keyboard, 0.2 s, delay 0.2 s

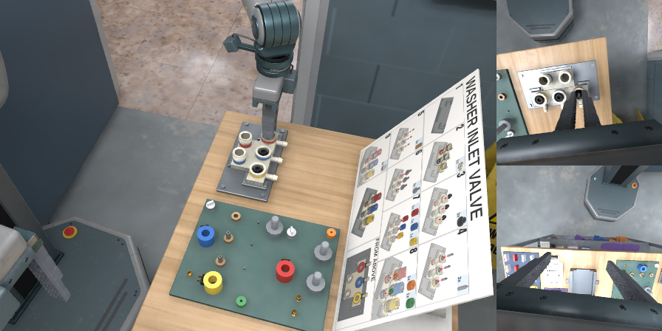R -256 538 173, 0 100 0, 36 0 93, 128. L 47 722 686, -1 100 0, 26 0 96, 14. Camera 776, 0 78 63, 100 0 0

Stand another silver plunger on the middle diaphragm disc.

L> r11 s1
